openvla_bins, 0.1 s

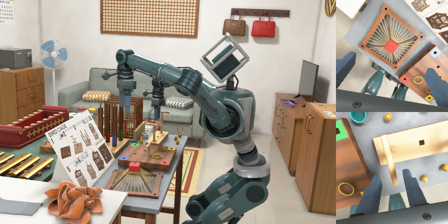R -64 32 1979, -5 97 24, 23 -22 95, 34. L -182 -21 1414, -5 97 24, -32 -24 92, 110. Base. Camera 689, 5 -97 -24

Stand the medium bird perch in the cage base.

125 135 130 128 128 128 79 128 128 128 128 128 128 255 128 128 128
